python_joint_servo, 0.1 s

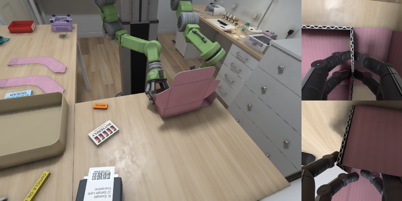R joints -28 -24 30 92 -14 -67 -44, 535 -87 60, 77 -10 -62, -4 98 -21, 21, tips 18 -27 147, 18 10 141, -18 24 146, -18 5 135. L joints -10 -2 58 37 41 -119 -38, 524 120 27, -5 0 -100, -4 100 0, 0, tips 18 7 146, 18 -6 146, -18 -6 141, -18 8 141. Torso joints 740. Base. Camera 972 -339 566, -63 30 -71, 35 93 8
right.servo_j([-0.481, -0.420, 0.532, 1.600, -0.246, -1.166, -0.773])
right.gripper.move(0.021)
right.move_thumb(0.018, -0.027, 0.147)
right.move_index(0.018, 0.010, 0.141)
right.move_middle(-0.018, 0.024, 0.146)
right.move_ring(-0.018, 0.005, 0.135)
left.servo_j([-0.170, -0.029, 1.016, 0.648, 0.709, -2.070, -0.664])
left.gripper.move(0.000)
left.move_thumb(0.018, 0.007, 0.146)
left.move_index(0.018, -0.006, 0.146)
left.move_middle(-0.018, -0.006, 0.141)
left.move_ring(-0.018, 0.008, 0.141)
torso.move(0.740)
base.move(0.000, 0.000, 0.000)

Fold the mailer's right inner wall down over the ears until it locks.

right.servo_j([-0.472, -0.413, 0.522, 1.585, -0.250, -1.148, -0.778])
right.gripper.move(0.006)
right.move_index(0.018, 0.006, 0.140)
right.move_middle(-0.018, 0.023, 0.146)
right.move_ring(-0.018, -0.003, 0.140)
left.servo_j([-0.170, -0.026, 1.005, 0.646, 0.703, -2.060, -0.670])
left.move_thumb(0.018, -0.016, 0.133)
left.move_index(0.018, 0.025, 0.126)
left.move_middle(-0.018, 0.004, 0.136)
left.move_ring(-0.018, -0.003, 0.136)
